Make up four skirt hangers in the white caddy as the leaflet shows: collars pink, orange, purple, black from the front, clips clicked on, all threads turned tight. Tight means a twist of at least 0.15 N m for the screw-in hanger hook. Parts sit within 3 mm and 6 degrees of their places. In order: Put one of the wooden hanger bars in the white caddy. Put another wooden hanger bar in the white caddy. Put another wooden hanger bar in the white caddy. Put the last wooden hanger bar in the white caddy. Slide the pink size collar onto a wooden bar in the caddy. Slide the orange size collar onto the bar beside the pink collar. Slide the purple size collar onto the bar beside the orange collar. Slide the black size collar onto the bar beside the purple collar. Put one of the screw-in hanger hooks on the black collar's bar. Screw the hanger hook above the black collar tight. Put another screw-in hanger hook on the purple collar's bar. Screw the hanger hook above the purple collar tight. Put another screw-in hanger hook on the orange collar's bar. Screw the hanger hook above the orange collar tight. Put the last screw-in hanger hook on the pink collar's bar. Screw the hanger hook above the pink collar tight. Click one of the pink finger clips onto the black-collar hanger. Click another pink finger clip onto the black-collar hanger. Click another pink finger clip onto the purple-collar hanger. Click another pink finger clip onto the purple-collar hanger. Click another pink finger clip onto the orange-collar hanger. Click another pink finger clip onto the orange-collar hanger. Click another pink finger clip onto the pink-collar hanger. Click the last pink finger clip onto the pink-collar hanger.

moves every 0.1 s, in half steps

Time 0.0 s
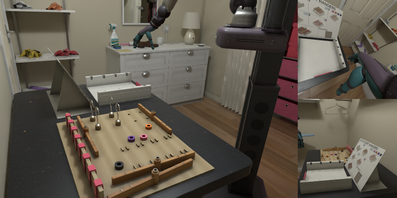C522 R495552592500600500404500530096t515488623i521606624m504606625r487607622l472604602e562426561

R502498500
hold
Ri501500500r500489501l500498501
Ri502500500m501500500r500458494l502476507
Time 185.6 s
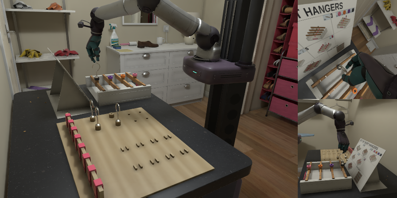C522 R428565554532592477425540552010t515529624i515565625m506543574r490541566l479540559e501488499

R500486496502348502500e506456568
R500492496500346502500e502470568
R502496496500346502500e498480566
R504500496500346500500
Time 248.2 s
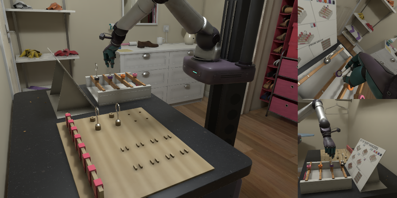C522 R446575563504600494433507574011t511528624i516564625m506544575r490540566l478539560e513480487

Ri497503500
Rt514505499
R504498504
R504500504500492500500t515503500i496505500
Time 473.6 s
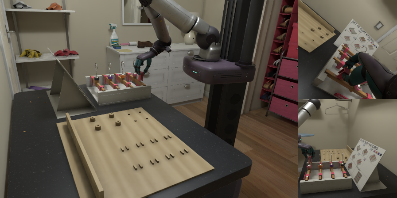C522 R492584560478597491414477455015t515531624i524561625m506561625r489543556l478542551e500482521

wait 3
R502500500
hold
R502502498
hold
hold
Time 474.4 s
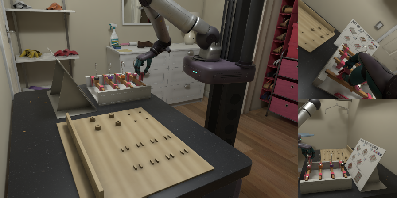C522 R492584560478597491414477455015t515531624i524561625m506561625r489543556l478542551e500483521

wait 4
R504498502498502498500
R506500502498504496500
R506506502498504496500
R504514500
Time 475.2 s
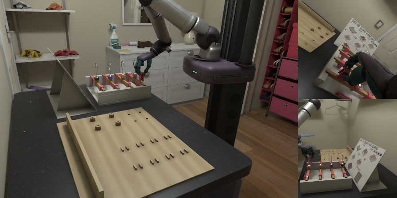C522 R493585560480597490413478456015t515531624i524561625m506561625r489543556l478542551e500483521

R502522500
R502528500
R502538500
R502544500
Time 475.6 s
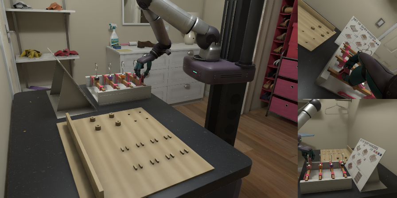C522 R493589560480598490413478457015t515531624i524561625m506561625r489543556l478542551e498486523

R502544500
R502538502
R502528502
R502518502
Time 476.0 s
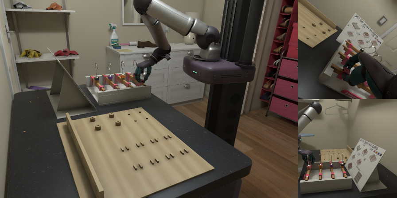C522 R493596560480598490413478457015t515531624i524561625m506561625r489543556l478542551e495492526

R502510500
R504506496
R504508498e496512496
R502510500
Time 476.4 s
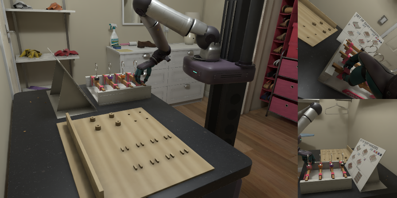C522 R493598560480598490413478457015t515531624i524561625m506561625r489543556l478542551e494493527

R502514500
R502518500
R502518500
hold
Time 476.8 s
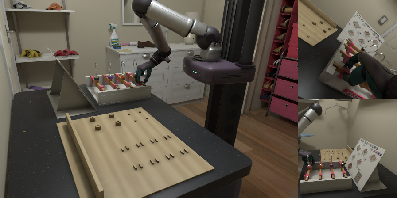C522 R493599560480597490413478457014t515532623i524561625m506561625r489543556l478542551e494495527

R502506500
R502496500
R500490500
R500486500
